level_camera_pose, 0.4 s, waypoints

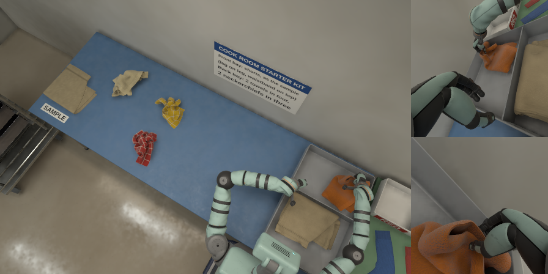R 785 1633 336, 6 99 10, 52 -11 85, 5, tips 12 32 104, 18 48 105, 4 50 105. L 430 1504 274, 0 100 0, -91 0 -40, 31, tips 13 -17 104, 17 -61 105, 3 -61 105. Base. Camera 1707, -2 94 34, 100 2 0
R696908334506599510552489585005t500500500i500500500m500500500 L607876319500600500409500460031t500500500i500500500m500500500 B500500500

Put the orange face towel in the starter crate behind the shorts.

R698913337508599513551485584001t506533481i499478488m500487494 L607876319500600500408500460032
